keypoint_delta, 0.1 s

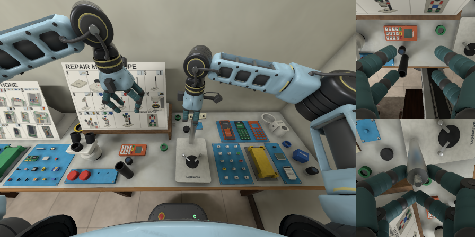R 49 364 303, -2 100 -4, -15 -4 -99, 17, tips 18 -15 129, 19 18 130, -19 4 126, -19 -5 126. L -168 282 292, 0 100 0, 100 0 0, 45, tips 19 31 131, 19 -30 131, -19 -30 131, -19 30 131. Base. Head 0 50. Camera 1369, 0 77 64, 100 0 0

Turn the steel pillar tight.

R508499507507500484487502525t500534477i500450456m500463463r500537463 L500500500501500500501500500t500500500i500500500m500500500r500500500 B500500500 E499500
